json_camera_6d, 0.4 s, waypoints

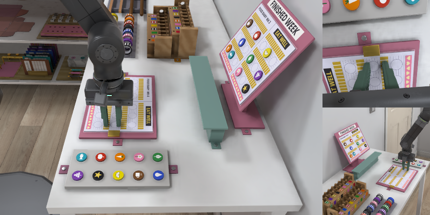R -129 36 767, -5 75 66, -100 -1 -6, 22. Camera 564, 5 -75 -66
{"arm": {"position": [-0.129, 0.036, 0.767], "rotation": [0.037, 0.660, -0.751, -0.998, -0.014, -0.062], "gripper": 0.022}}

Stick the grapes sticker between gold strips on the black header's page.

{"arm": {"position": [-0.140, 0.041, 0.727], "rotation": [0.038, 0.660, -0.751, -0.998, -0.012, -0.061], "gripper": 0.032}}
